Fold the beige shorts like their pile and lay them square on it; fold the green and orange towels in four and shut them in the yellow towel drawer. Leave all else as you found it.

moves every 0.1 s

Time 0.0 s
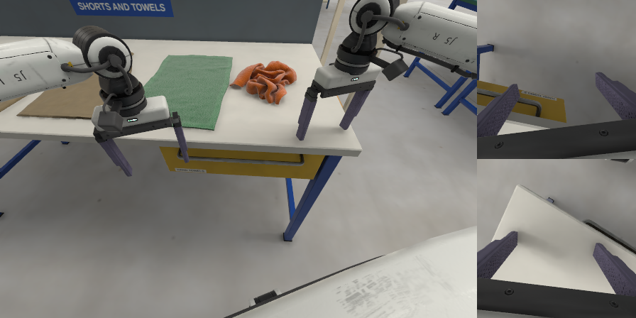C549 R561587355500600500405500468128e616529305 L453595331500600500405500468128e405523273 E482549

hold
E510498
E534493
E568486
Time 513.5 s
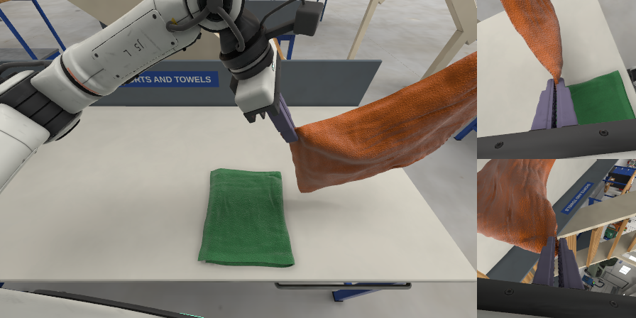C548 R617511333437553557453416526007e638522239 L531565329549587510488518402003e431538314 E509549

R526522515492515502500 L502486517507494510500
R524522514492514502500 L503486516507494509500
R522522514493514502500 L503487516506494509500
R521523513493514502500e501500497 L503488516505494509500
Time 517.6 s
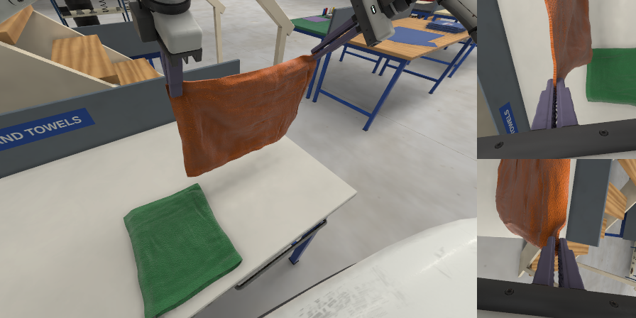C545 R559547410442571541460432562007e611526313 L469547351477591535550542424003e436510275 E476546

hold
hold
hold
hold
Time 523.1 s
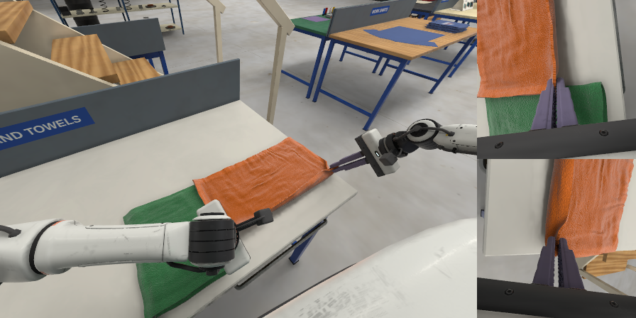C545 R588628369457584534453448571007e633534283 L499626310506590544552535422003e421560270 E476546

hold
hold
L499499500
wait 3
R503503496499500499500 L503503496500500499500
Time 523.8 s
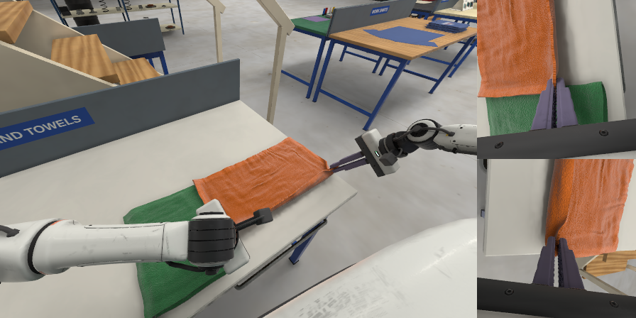C545 R588628369457584533453448571007e633534283 L498626310506590544552535422003e420560270 E476546

R505506492499501498500 L505506491
R508509488499501498500 L507507488500501498500
R509510486499501498500 L509508486500501498500
R510512485499501498500 L509510485500501497500
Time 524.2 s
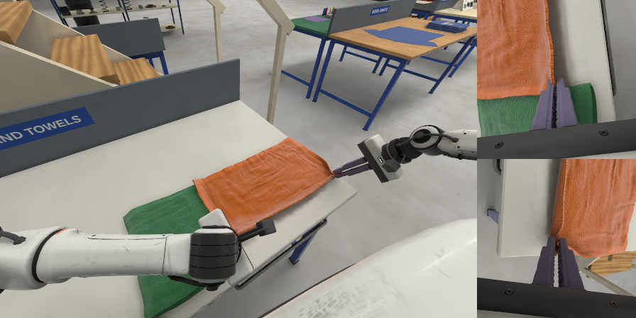C545 R591631364460585533453450572007e634533281 L501629306508589544552534422003e421563269 E476546

R510511486499501498500 L509509485
R508509488498500498500 L508508487500500498500
R507508491 L507506490500500498500
R504505495 L503504494
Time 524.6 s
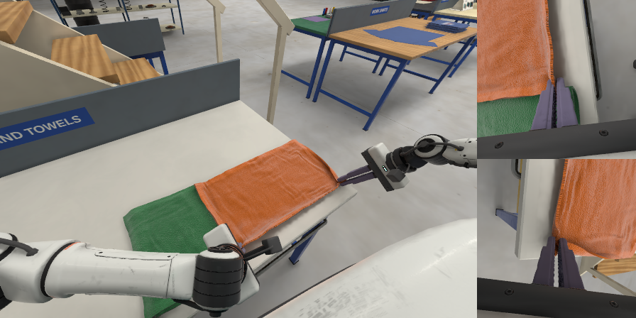C545 R594635359462587531452452573007e635532280 L505632300511589545553533421003e423567268 E476546

R502502497
L500500500
hold
R500500500500500500500
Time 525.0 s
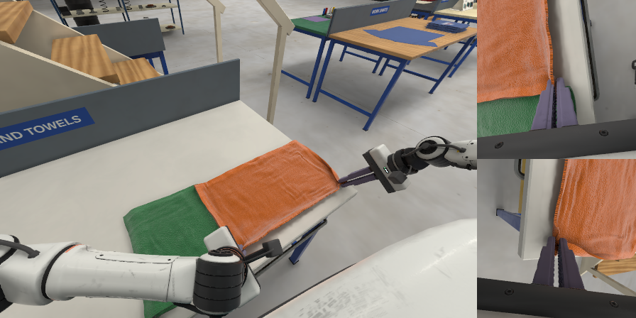C545 R595635359462587532452452573007e635531279 L505633300512589544553532421003e423567268 E476546

hold
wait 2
R500501500500500500517 L500500500500501500521
hold
hold
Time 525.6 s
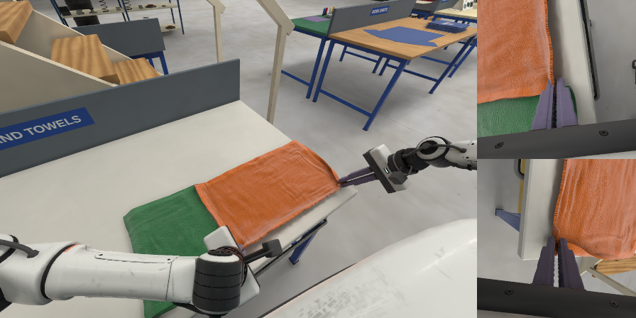C545 R595635359461586532452451573007e635531279 L505633300512589544552533421003e422567268 E476546

hold
hold
hold
hold
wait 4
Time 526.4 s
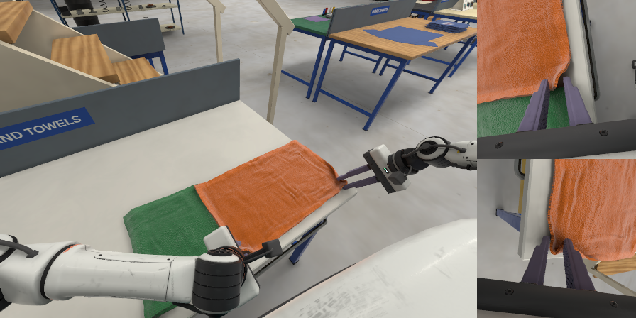C545 R595636359462587532452452573024e635531279 L505633300512589544552532421024e422567268 E476546

R503501498 L502500497
R507502495499500499500 L504501494
R509502493 L505501492
R509502492 L505501491
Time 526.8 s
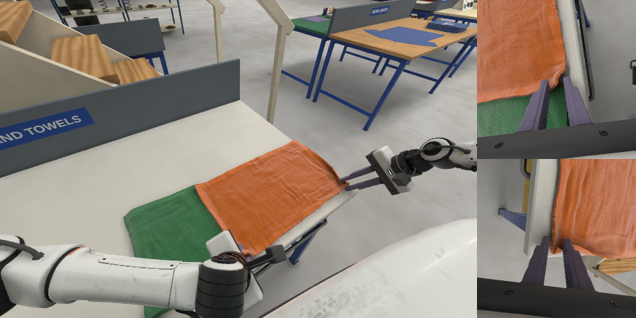C545 R597636357462587532452452574023e635531278 L507633297512589544552532421024e424568268 E476546

R509503492 L506501491
R510502492 L506501492
R509494493 L505493494
R506484496 L502484497
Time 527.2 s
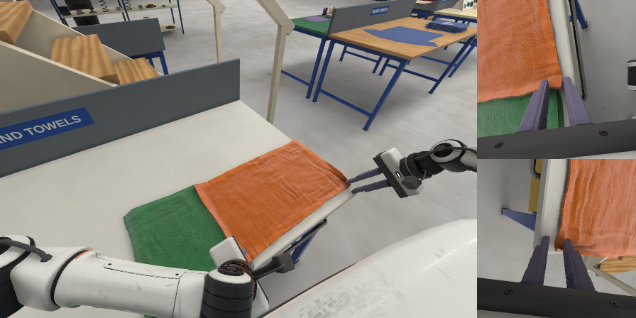C545 R600634354462587531452453574024e636529275 L509631294512589544552533421024e426569268 E476546

R501476499 L501478498
R500475498500501500503 L500478498
R495480497498506500503 L499482506499504502500
R488487496495512500504 L496488514498509505503
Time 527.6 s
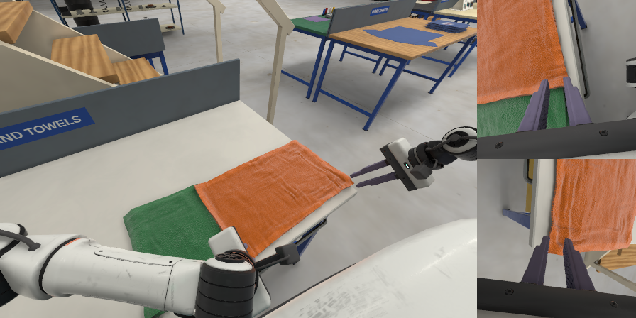C545 R599624353465588532456454578028e637525270 L509623295512590543548533418024e426564271 E476546

R483490497494515500500 L493492519498511506500
R482491496495516500500 L492492519499511506505
R483491495495517500500 L492492518499512506500
R482491495494517500503 L493492518498512506500
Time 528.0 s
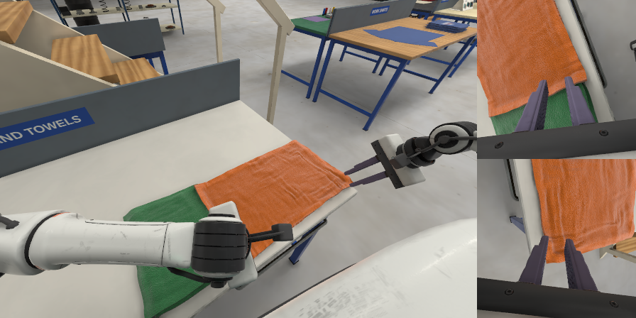C545 R592620351473591532476461589031e636520271 L505619303511592539529534411029e423556273 E476546

R482492495493516500500 L493492519498512506500
R482492495493516500500e499503506 L493492519498512506504
R482491494494517500500e500505505 L492492519498512506500
R483491494494517500504 L493492518499512506500
